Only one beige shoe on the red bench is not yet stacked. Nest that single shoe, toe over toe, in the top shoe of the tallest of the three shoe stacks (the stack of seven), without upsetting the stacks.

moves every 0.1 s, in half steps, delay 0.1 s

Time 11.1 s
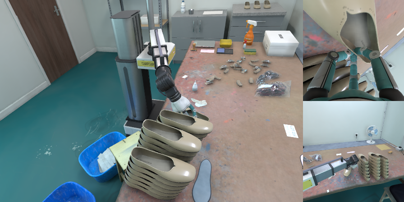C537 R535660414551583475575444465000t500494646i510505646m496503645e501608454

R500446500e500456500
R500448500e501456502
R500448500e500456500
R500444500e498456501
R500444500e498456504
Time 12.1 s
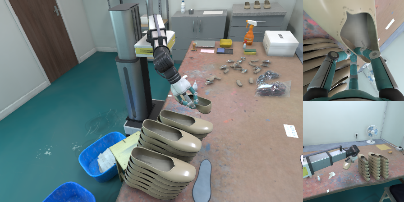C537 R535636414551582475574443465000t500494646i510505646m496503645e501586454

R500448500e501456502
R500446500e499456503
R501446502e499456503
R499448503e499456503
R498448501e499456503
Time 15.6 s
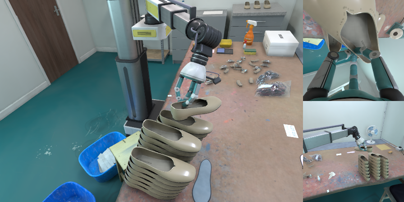C537 R518606381458583462453445431000t500494646i510505646m496503645e536555431

R484498458502558503500
R483498461504558502500
R483500461503560501500
R483500461503558501500
R485498467501548502500
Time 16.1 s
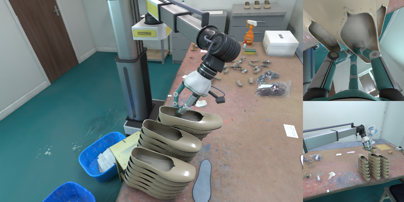C537 R513606371444582492424445464000t500494646i510505646m496503645e541555404

R490498475501536502500
R494498487501522502500
R495500493500512500500
R498500497
hold
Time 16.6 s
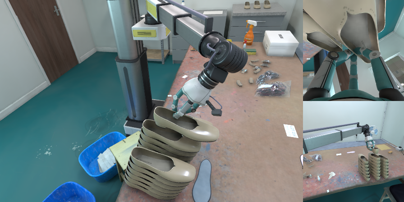C537 R511606367443582507418445483000t500494646i510505646m496503645e539555387

R500500500500500500500
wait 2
R500510500e500512500
R500526500e500528500
R500540500e500540500
R500542500e500542500
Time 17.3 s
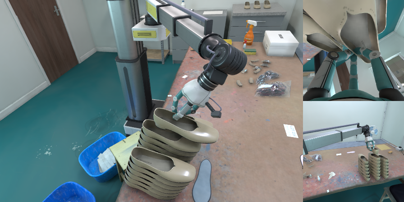C537 R511609367443582507418445483000t500494646i510505646m496503645e539560387

R500532500e500534500
Re500516500
R501502502
hold
hold
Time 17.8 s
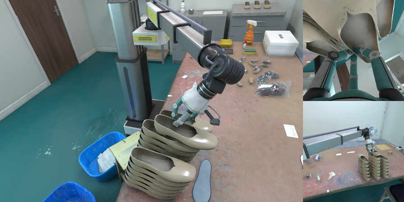C537 R511615367443582507418445483000t500494646i510505646m496503645e539564387

hold
R496500501
R489502505
R483502507
R481500508502498499500
R481500508
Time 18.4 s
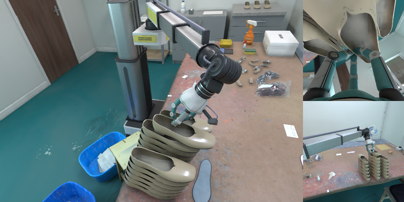C537 R509615368443582507418445483000t500494646i510505646m496503645e537565388

R481500508
R481502508499500498500
R485502506
R487500506502500499500
R491500504
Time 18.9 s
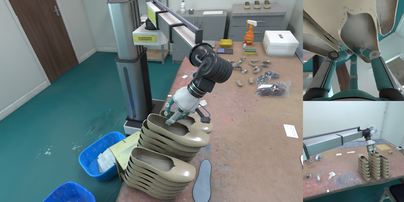C537 R504615370444583507418446482000t500494646i510505646m496503645e532564390

hold
R497500502
hold
hold
hold
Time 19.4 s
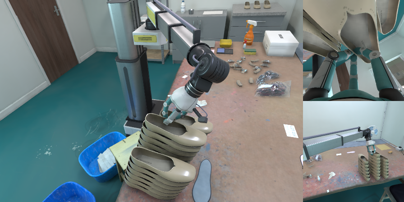C537 R502615370444583508418446482000t500494646i510505646m496503645e531564390

Rt500517488i476486482m521487483
Rt500504495i488494492m507495493
Rt500489500i504503499m491505500
Rt500485501i510507501m484509502
Rt500484502i511508501
hold
Rt500497501i503502501
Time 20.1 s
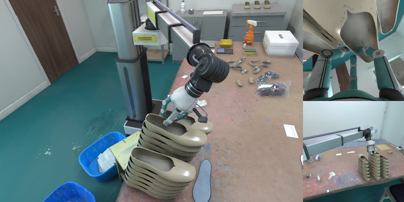C537 R503615370444583508418446482023t500479646i517510646m484509646e531564390

Rt500501500
Ri499499500
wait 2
R500496500
R500484500e501486502
R500468500e501468502
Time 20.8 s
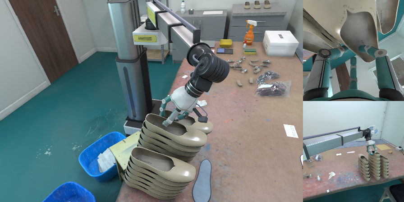C537 R503615370444583508418446482030t500477647i520512646m480511646e531564390

R500454500e503458501
R500444500e507454500
R500442500e507454500
R500444500e506456501
R500446500e503456501
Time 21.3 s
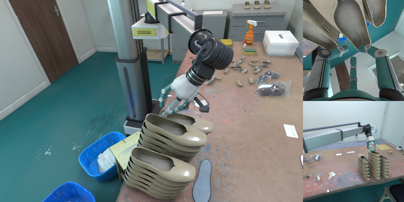C537 R503601370443582508419445482030t500477647i520512646m480511646e532551390

R500448500e501456502
R500456500e495456503
R500472500e492468503
hold
hold
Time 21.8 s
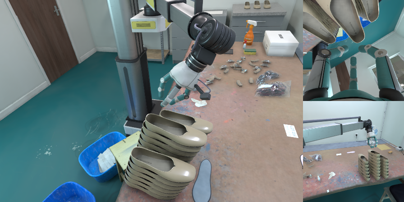C537 R503593370444583508418446482030t500477647i520512646m480511646e531542390

hold
hold
hold
R499500520t500496500i503502500m497502500
R498500540t500493500i507504500m494504500
R498498564t500490500i509505500m491505500
